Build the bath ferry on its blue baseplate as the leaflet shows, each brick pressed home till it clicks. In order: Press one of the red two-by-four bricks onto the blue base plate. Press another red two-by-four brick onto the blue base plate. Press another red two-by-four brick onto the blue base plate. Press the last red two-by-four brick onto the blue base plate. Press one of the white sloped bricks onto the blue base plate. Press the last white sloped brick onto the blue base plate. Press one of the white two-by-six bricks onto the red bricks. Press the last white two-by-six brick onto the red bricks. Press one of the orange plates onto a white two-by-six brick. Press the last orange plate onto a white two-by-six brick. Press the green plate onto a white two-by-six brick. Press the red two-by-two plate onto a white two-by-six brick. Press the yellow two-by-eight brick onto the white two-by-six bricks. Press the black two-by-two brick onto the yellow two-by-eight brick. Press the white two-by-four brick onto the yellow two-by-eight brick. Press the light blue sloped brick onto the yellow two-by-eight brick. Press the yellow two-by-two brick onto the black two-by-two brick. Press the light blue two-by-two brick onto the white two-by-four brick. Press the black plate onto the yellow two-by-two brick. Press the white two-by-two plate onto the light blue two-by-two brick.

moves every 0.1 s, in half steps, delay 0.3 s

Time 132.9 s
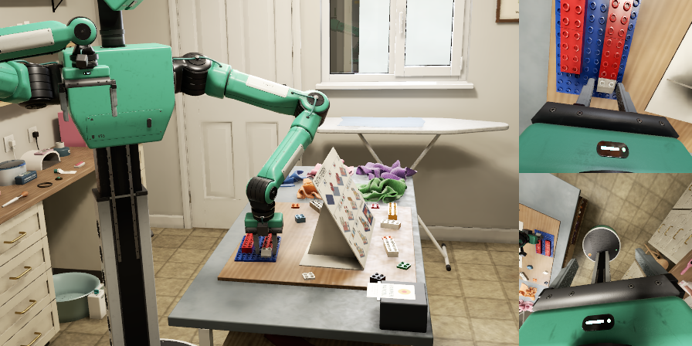C515 R389563635500600501408500462110e301520608 L500679682503598520599499488041e539578739

L499460510496496500500
L498444526498490500500
L497444556500480500500
L496456593500472500500
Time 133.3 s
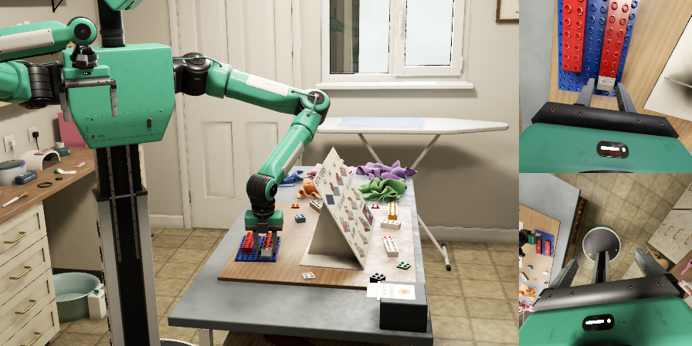C515 R389563635500600501408500462110e301520608 L500676681503598519599499488041e539577740

L496474619500464500500
L495484629500460502500
L496492633500458502500
L496494633500456500500
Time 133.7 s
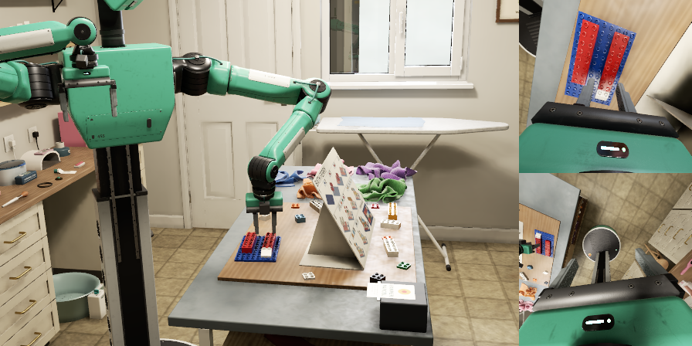C515 R389563635500600501408500462110e301520608 L499666696500598518600499505041e542570753

L493494631500454500500
L493494631500454500500
L496494631500456500500e464424590
L496496633500458500500
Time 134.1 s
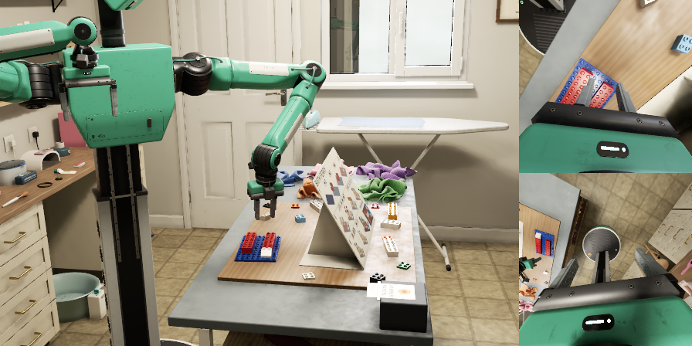C515 R389563635500600501408500462110e301520608 L499664724494598517593499536041e539558777

L495504625500460500500
L494516617500466502500
L496530589500474502500
L497542553500484500500
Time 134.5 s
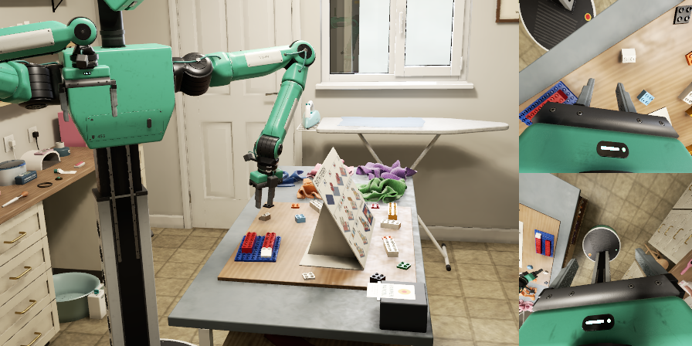C515 R389563635500600501408500462110e301520608 L498664752489599513577500564041e532542796

L496538522500492500500
L499522508500496500500
L498508502
hold
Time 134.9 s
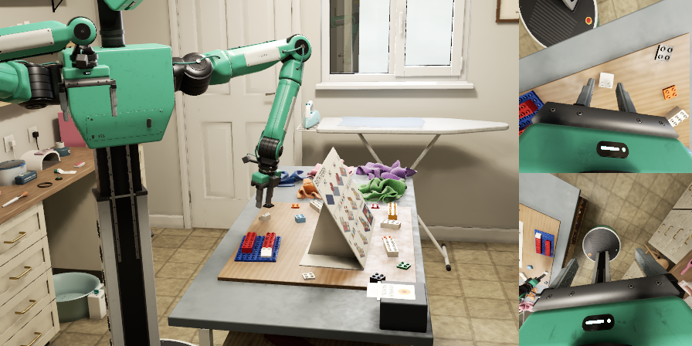C515 R389563635500600501408500462110e301520608 L497671767486598511565501576041e529536800

hold
hold
hold
L500506500
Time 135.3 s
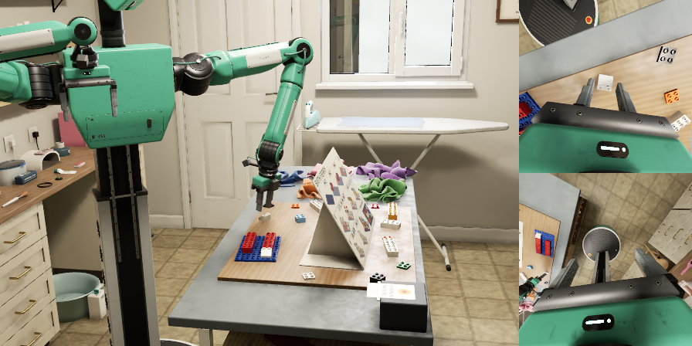C515 R389563635500600501408500462110e301520608 L497673768486598511564500577041e530538799

L500514500
L498522500
L498528500
L498526500
L498518500
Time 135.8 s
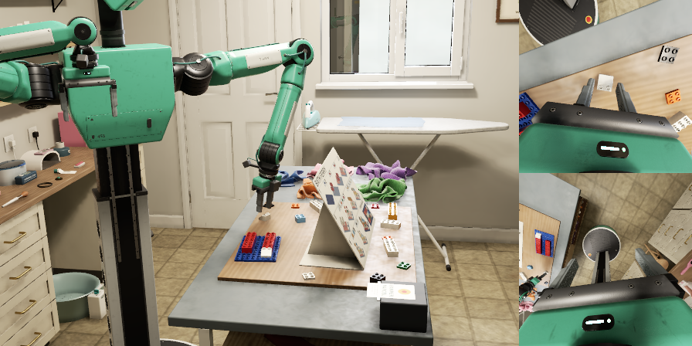C515 R389563635500600501408500462110e301520608 L498675768486598511564500577041e531539798

L496508500
hold
hold
hold
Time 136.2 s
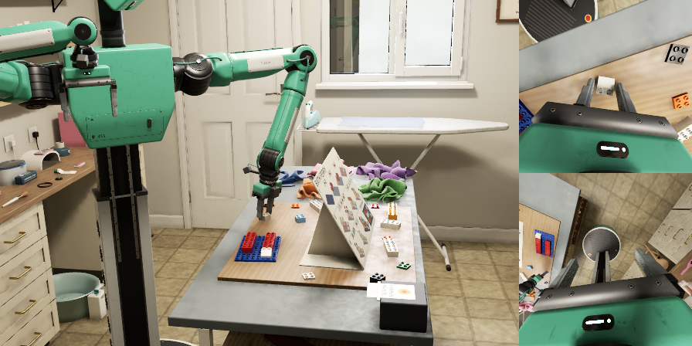C515 R389563635500600501408500462110e301520608 L498680768486598511564500577041e533544794

L498498502500500498479
hold
L498498500500500500500
hold
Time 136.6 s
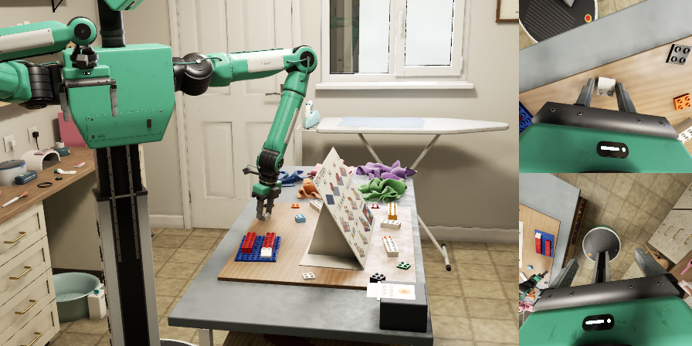C515 R389563635500600501408500462110e301520608 L498680768486598511564500577041e533545794

L498496500
L498484502
L496470500500498500500
L495450494500490500500e477462536
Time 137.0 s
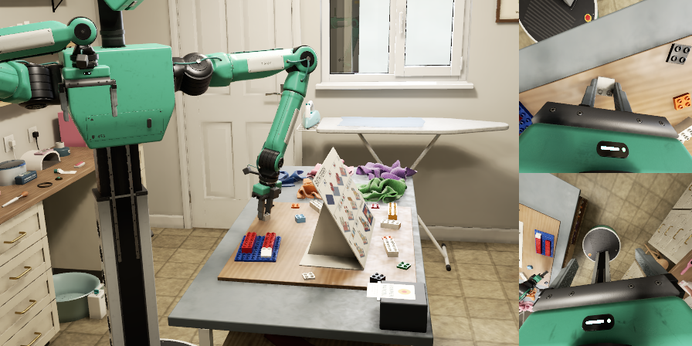C515 R389563635500600501408500462110e301520608 L498680768487598511564500577030e533545794

L494436480500480500500e470460543
L489442449500464500500
L483458419500450500500
L481476403500440500500
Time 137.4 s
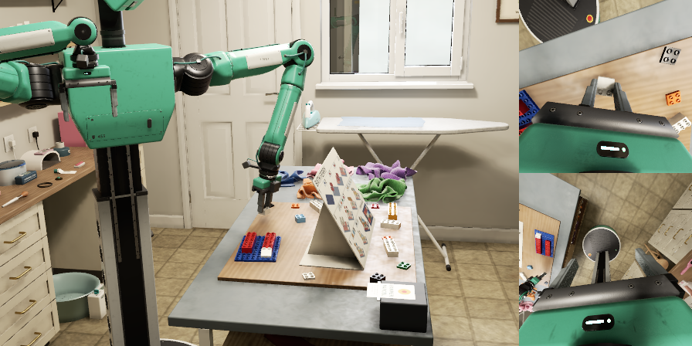C515 R389563635500600501408500462110e301520608 L498673766486598510560500580030e530540798

L483486399500436500500
L483492401500434500500
L482494407500434500500
L482496411498434500500
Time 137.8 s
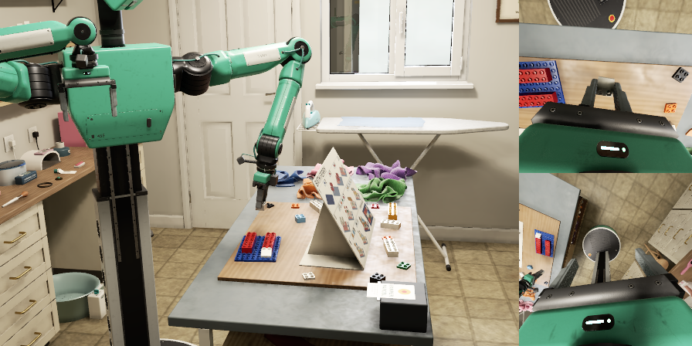C515 R389563635500600501408500462110e301520608 L495665749483598505526500597030e529539801

L482496411498432500500
L482496411500432500500
L482498413500432500500
L484496411500434498500
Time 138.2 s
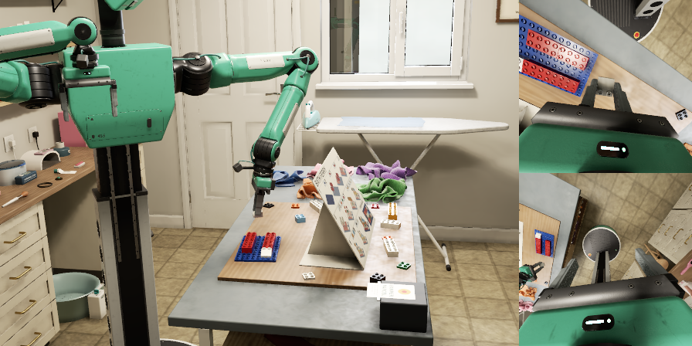C515 R389563635500600501408500462110e301520608 L492664729483598496478500597030e534547792

L484496411500434498500
L482498407500432500500e519540416
L481500403498432500500
L483502399498434498500
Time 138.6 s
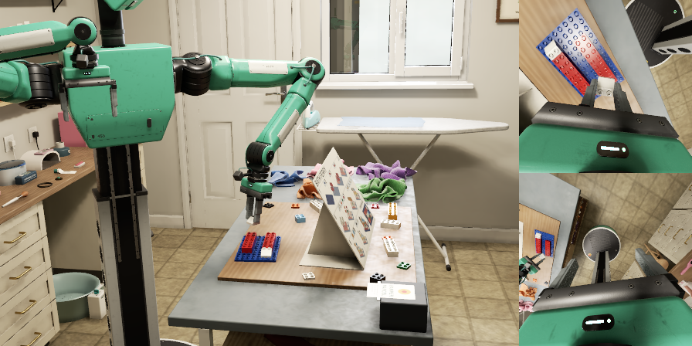C515 R389563635500600501408500462110e301520608 L488664710487599489434500575030e539555780

L482510405500438500500
L483526423500450500500
L487538449500462500500
L494544480498476498500e493532461
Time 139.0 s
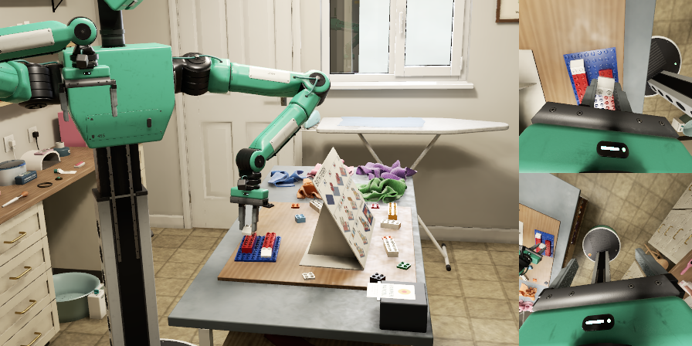C515 R389563635500600501408500462110e301520608 L485665689494598484407500536030e542565761

L498542504498488498500
L499528512
hold
L498500502
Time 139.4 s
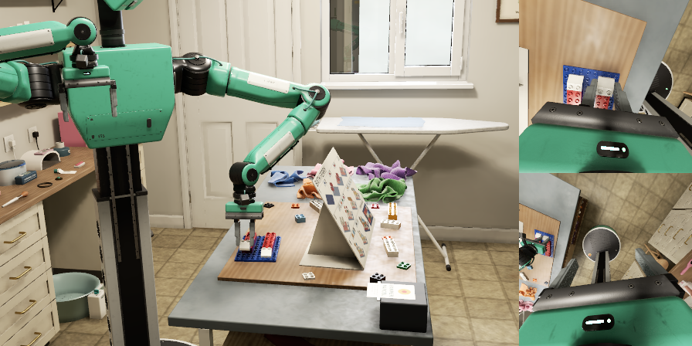C515 R389563635500600501408500462110e301520608 L484673680499598482401501512030e541574748

hold
hold
hold
L496500504
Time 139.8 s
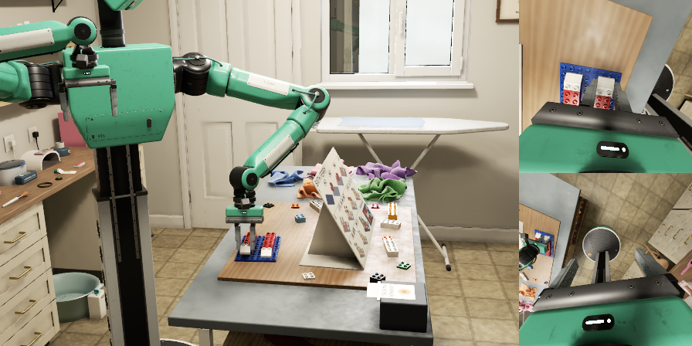C515 R389563635500600501408500462110e301520608 L484676681499598482401501511030e540576748

L497504508
L499506510
L499508508
L498508504
L498508500
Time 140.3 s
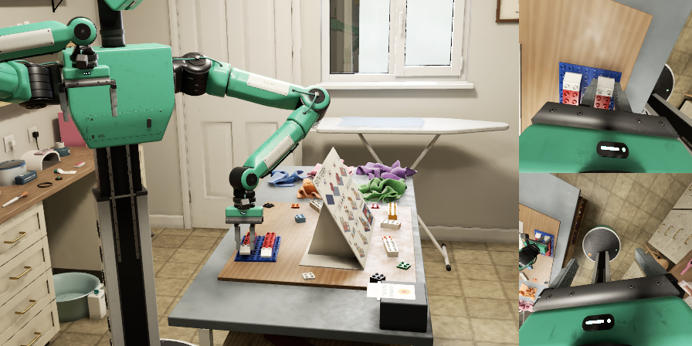C515 R389563635500600501408500462110e301520608 L483676681499598482401501511030e540576748

hold
hold
hold
hold
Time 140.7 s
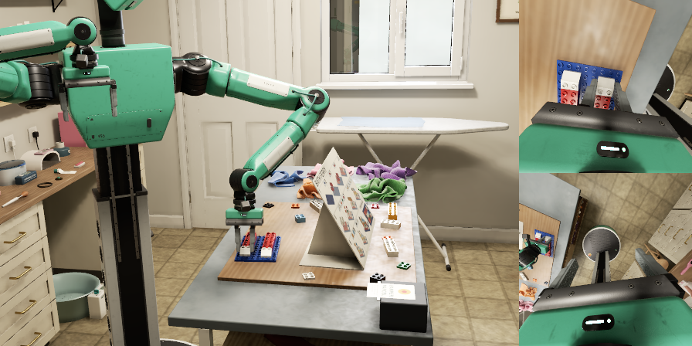C515 R389563635500600501408500462110e301520608 L484678682499598482401501511030e540576748

hold
L500500500
L500498500
hold
L502500502
L502502502
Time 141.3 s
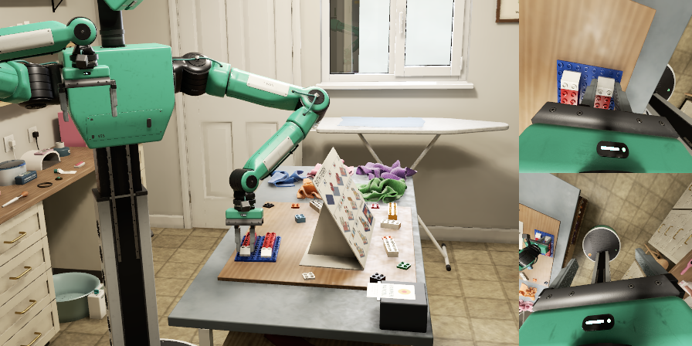C515 R389563635500600501408500462110e301520608 L484678682499598483401501511030e540577748

hold
L500512500
L498520502
L498522502
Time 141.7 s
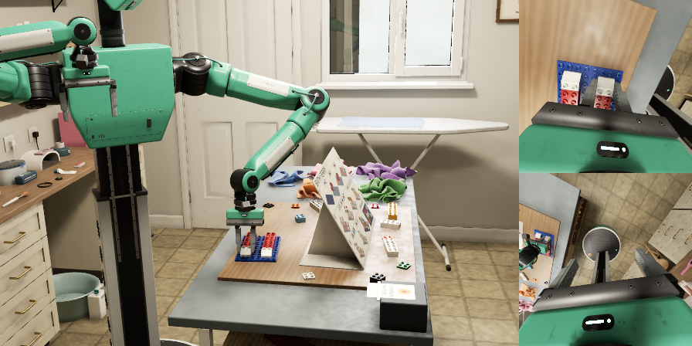C515 R389563635500600501408500462110e301520608 L484678682499598482401501511030e540576748

hold
L498510502
L498498502
L498496502
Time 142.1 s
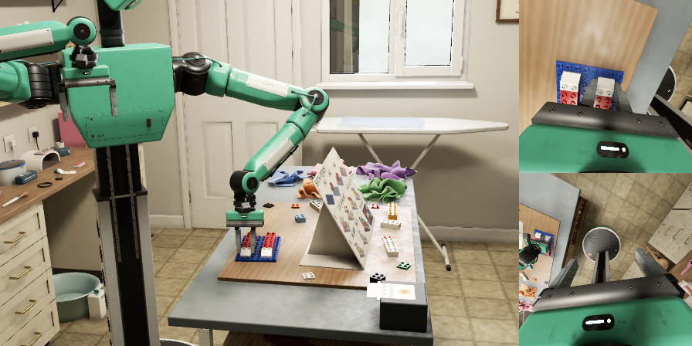C515 R389563635500600501408500462110e301520608 L484679682499598482401501511031e540577748

hold
hold
hold
hold
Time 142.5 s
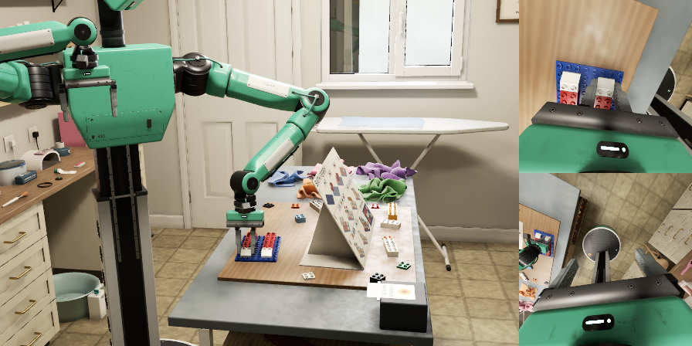C515 R389563635500600501408500462110e301520608 L484679682499598482401501511030e540577748

hold
L498498502500500500511
hold
hold
hold
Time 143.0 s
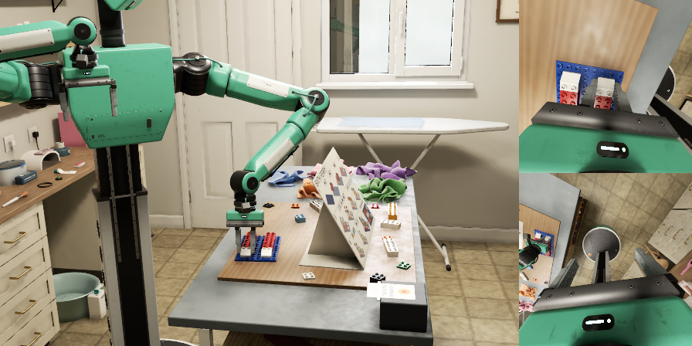C515 R389563635500600501408500462110e301520608 L484679682499598482401501511030e540577748

L498492500
L498482500
L498476500
L498480500502500500500
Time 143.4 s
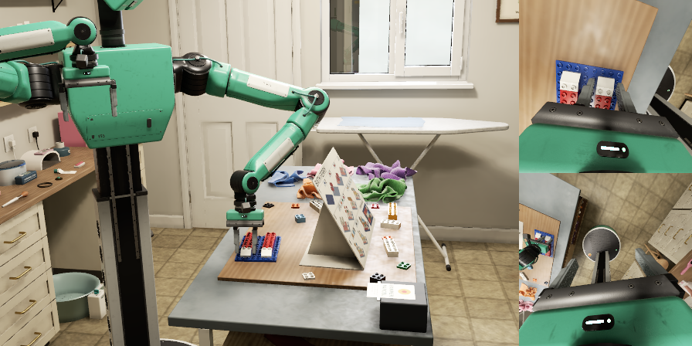C515 R389563635500600501408500462110e301520608 L484679682499598482401501511041e540577748

L499480490
L502478474e502492476
L507470447502498500500e503490462
L517458420e501486448
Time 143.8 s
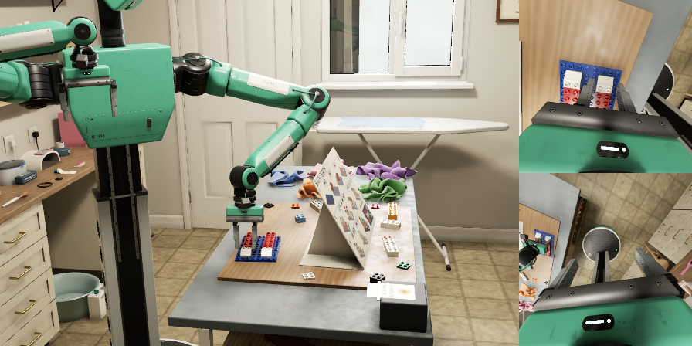C515 R389563635500600501408500462110e301520608 L484675682499599483401500511041e540575749

L528446403502500500500
L541444398504500498500
L555444401504498498500
L570448407504498500500
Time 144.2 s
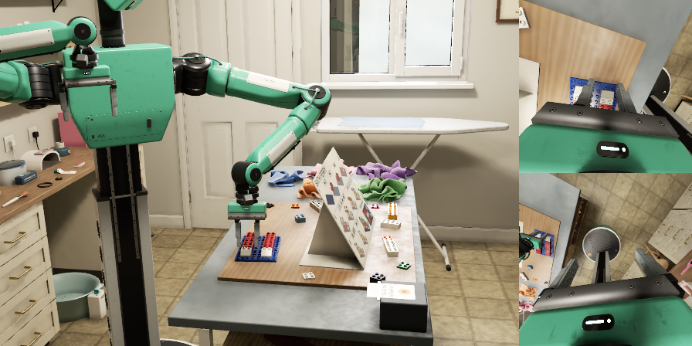C515 R389563635500600501408500462110e301520608 L487668669499599484401500511041e541573742

L585454418506500499500
L598460429506500499500e499474468
L607466440504498500500
L616470454504498498500
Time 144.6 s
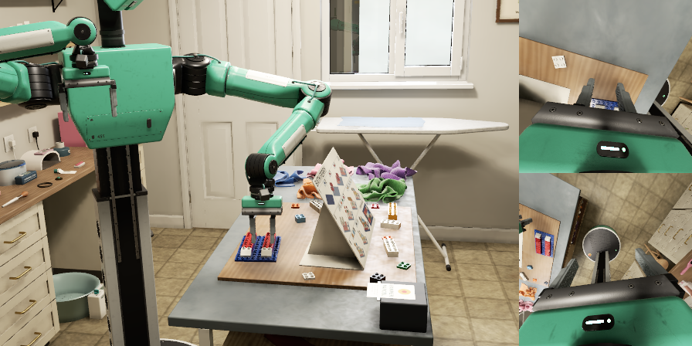C515 R389563635500600501408500462110e301520608 L500657648499599487400500510041e541569732

L622476469504498498500
L623480481504500500500
L626482495504500500500
L627484509506498497500
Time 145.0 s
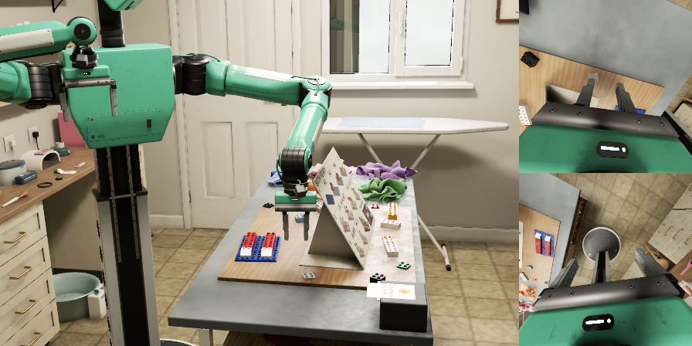C515 R389563635500600501408500462110e301520608 L524650636499600491400500509041e540565727

L623488527506498497500
L616492546504500498500
L610498565504500498500
L601500579504498498500e507492532
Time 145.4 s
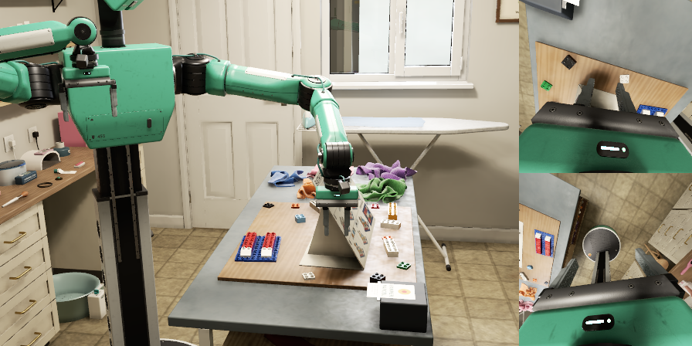C515 R389563635500600501408500462110e301520608 L551647636499600495400500508041e540564726

L590502592504498500500
L581506601
L570512606502500498500
L562518611502500498500
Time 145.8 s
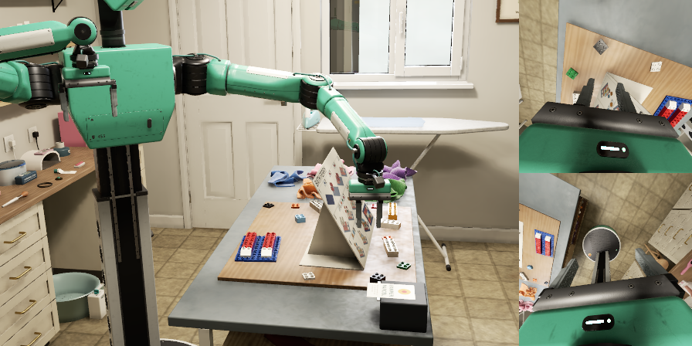C515 R389563635500600501408500462110e301520608 L574647650500600498400500508041e542563732

L554526610
L547536604
L533544581
L517548551
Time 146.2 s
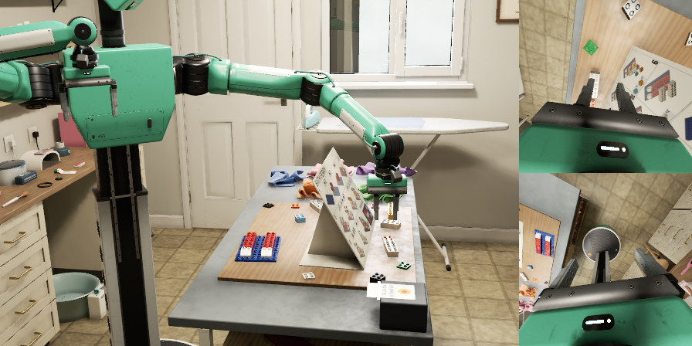C515 R389563635500600501408500462110e301520608 L590651673500600500400500507041e543562745

L504540522
L499522506
L498506502
hold
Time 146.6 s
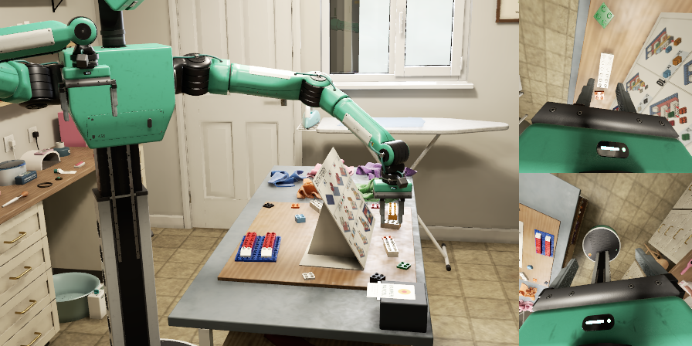C515 R389563635500600501408500462110e300520608 L596661688500600500400500507041e543564752

hold
hold
hold
hold
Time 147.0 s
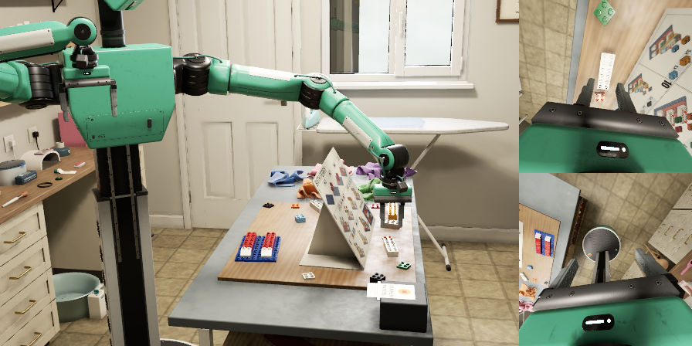C515 R389563635500600501408500462110e300520608 L596663688500600500400500507041e543565752

hold
L496496500
hold
L496496500
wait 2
L498504502
L496514502500498500500
L496542502500496500500
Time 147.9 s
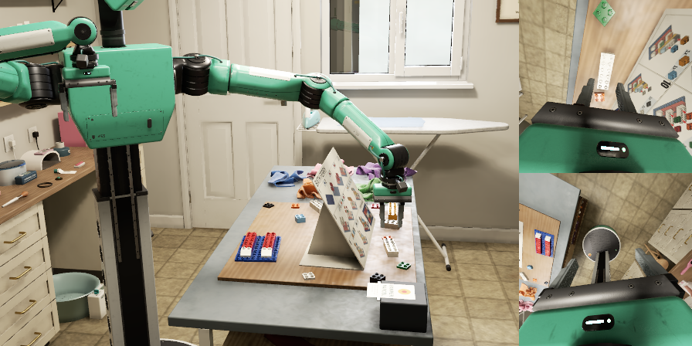C515 R389563635500600501408500462110e301520608 L596663688500600500400500507041e543565752

L496568502500496500500
L496574502
L498560502
L498536502
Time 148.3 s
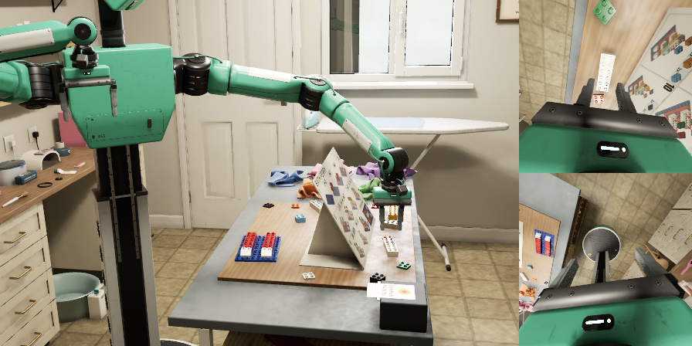C515 R389563635500600501408500462110e301520608 L596667688500600500400500506041e542568750

L496514502
hold
hold
hold
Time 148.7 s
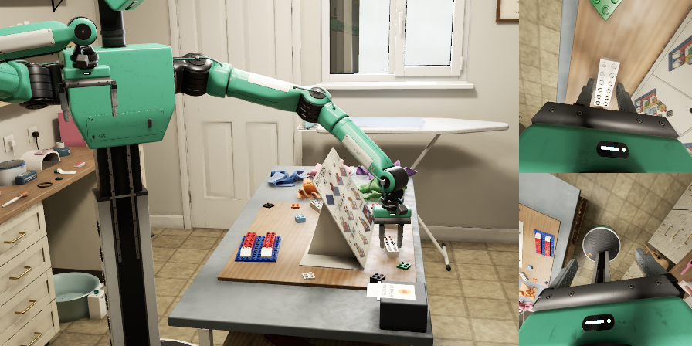C515 R389563635500600501408500462110e301520608 L596680688500600500400500505041e540575744

hold
L498496500500500500479
hold
hold
hold
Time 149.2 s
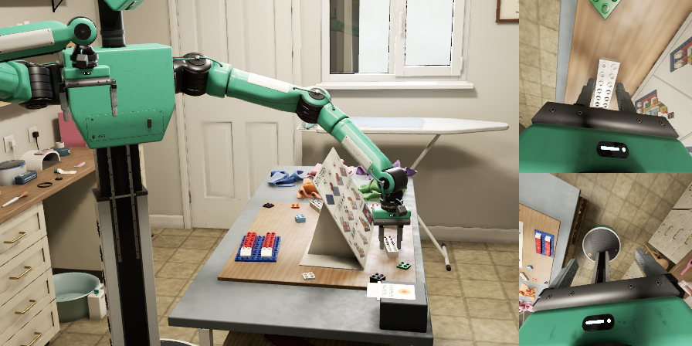C515 R389563635500600501408500462110e301520608 L596681688500600500400500505041e540576744

L496490500
L498476500e502484502
L494452503e509468513
L486430505
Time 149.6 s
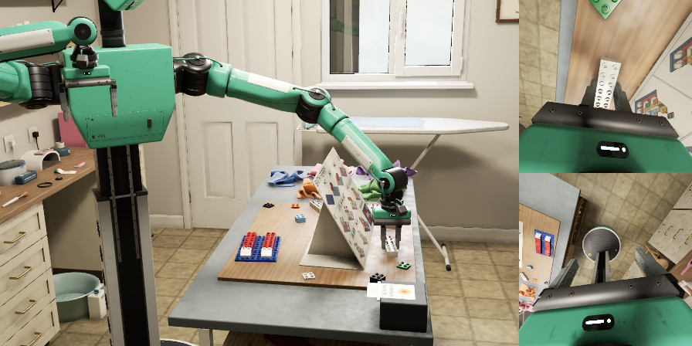C515 R389563635500600501408500462110e301520608 L596681688500600500400500505030e540576744

L475408508
L463388509
L453378510
L447374513
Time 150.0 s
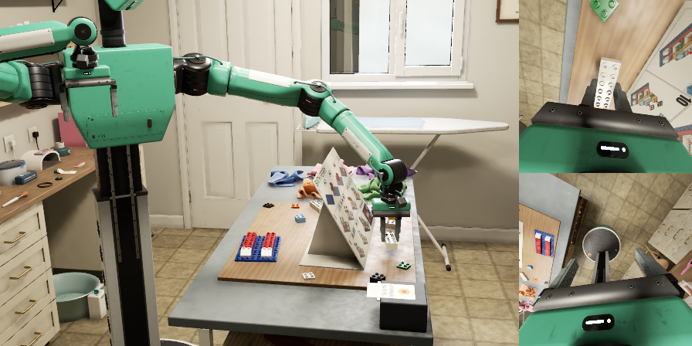C515 R389563635500600501408500462110e301520608 L595672688500600500400500505030e542569748

L443376513
L441378511
L437380512
L433382514
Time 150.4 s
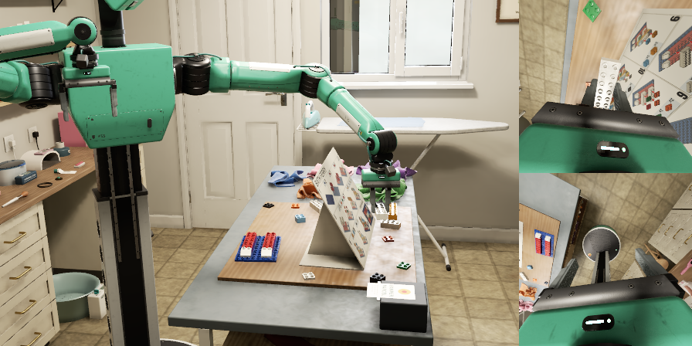C515 R389563635500600501408500462110e300520608 L586648690501600500400501505030e542557764

L427386514
L419390515
L407402518
L397416521
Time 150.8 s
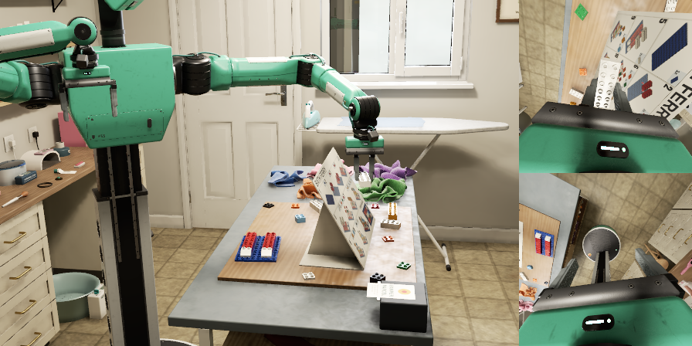C515 R389563635500600501408500462110e301520608 L573623693501600500400501505030e540550778

L386440522500492502500
L376470523500478502500
L372504525500464502500
L376534527502452502500e492504519
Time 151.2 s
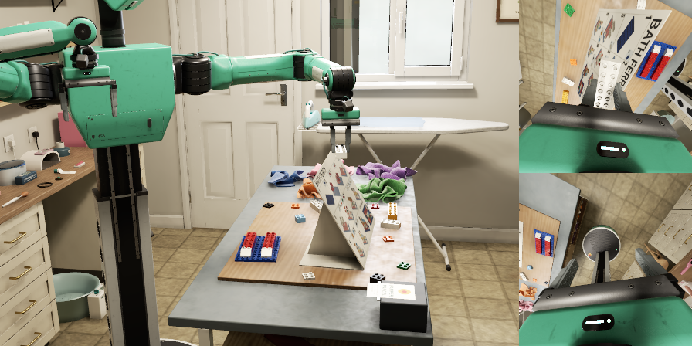C515 R389563635500600501408500462110e301520608 L555603696501600500400501505030e536548787

L384560524500442502500e497506510
L394578523500436502500
L404590523500434502500
L414600522500432502500
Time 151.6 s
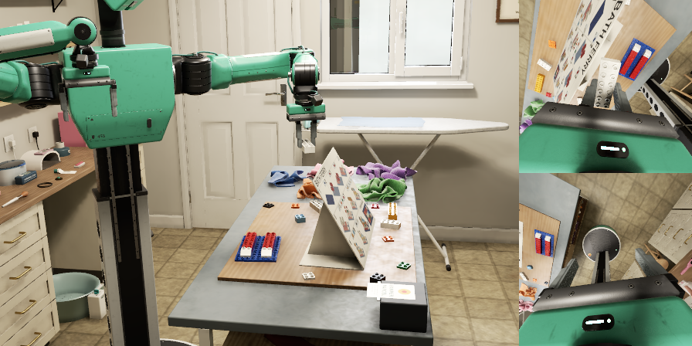C515 R389563635500600501408500462110e301520608 L529602701501600500402501481030e533547794

L424606521500432500500
L435612518500432500500
L445618515500434500500
L455622514500436500500
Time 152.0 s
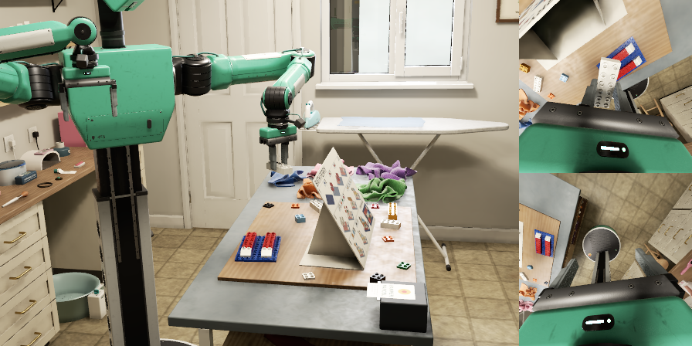C515 R389563635500600501408500462110e301520608 L509621706500600500422500438030e534547793

L467620511498442500500e522536434
L478616506498450500500
L486598503500462500500
L490576505500476500500
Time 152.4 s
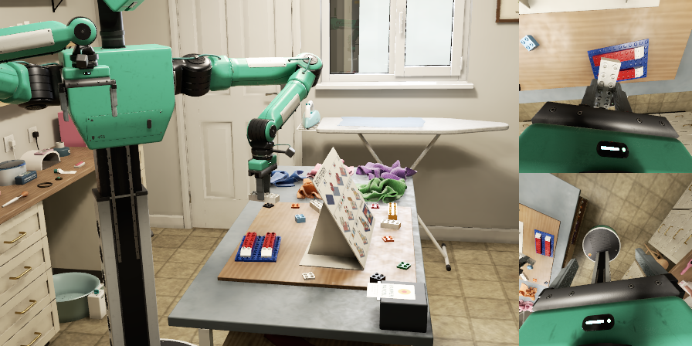C515 R389563635500600501408500462110e301520608 L498647709500600501460501408030e538553782

L496544502500488500500
L498520502
hold
hold
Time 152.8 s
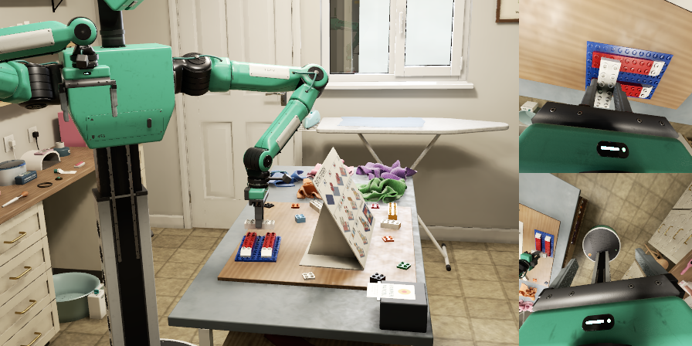C515 R389563635500600501408500462110e301520608 L495669710500600500487500401030e541561770

hold
L498504500
L498510500500498502500
L496512502
L498508502
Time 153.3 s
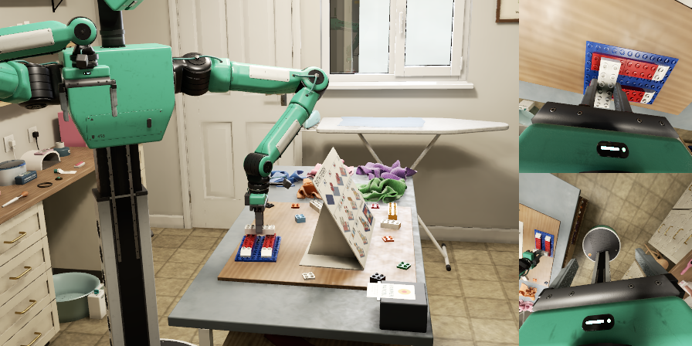C515 R389563635500600501408500462110e301520608 L495671710499600500489500401030e541562769

L498504500
hold
hold
hold
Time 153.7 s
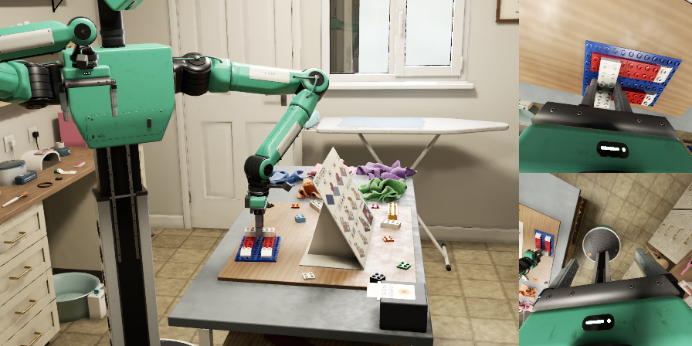C515 R389563635500600501408500462110e301520608 L494674710499600500490500401030e541563768

hold
L500500502
L500496502
hold
L500498500
L502500502
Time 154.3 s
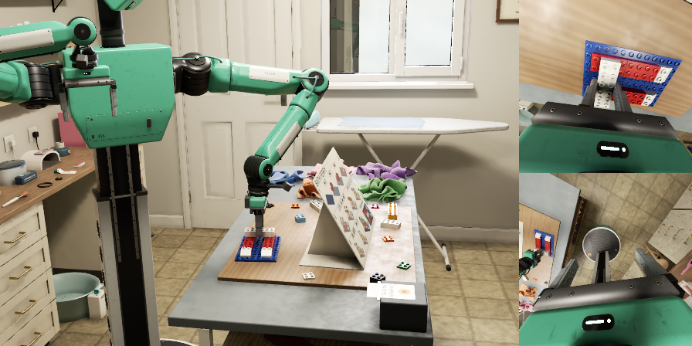C515 R389563635500600501408500462110e301520608 L494674710499600500490500401030e541564768

L500502502
L498512502
L496522500
L496524500
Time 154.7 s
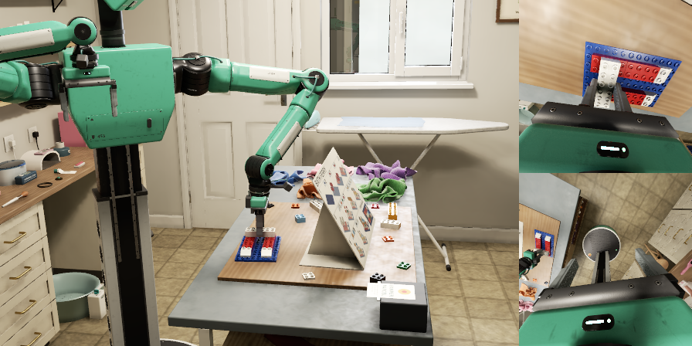C515 R389563635500600501408500462110e301520608 L495674710498600500490500401030e541563768

L496520500
L496508500
L496494500
L496492500
